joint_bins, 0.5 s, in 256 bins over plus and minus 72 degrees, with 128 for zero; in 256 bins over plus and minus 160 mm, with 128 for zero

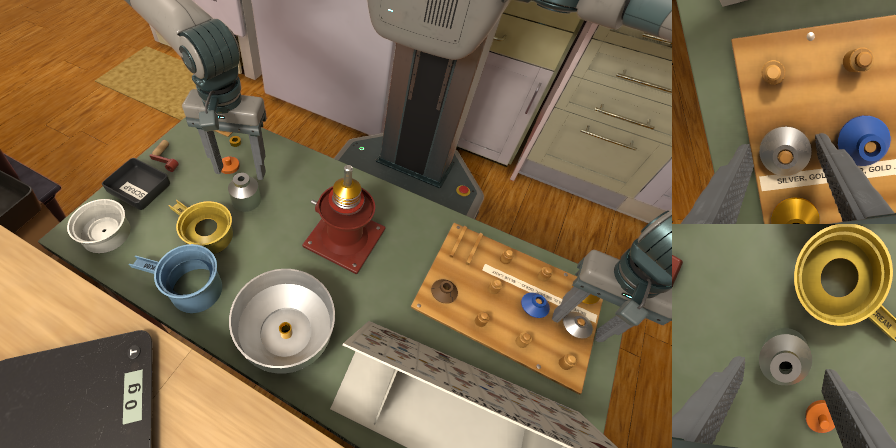R joints 94 39 -99 111 -89 83 -128, 562 -171 92, 0 0 -100, 35 -94 0, 76. L joints 107 74 -125 106 89 -70 31, 504 512 21, 0 0 -100, 1 -100 0, 62. Torso joints 531. Base. Camera 970 275 716, -51 -28 -82, -50 87 2

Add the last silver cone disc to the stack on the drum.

128 128 128 128 128 128 128 152 128 128 128 128 129 128 128 87 128 128 128 128
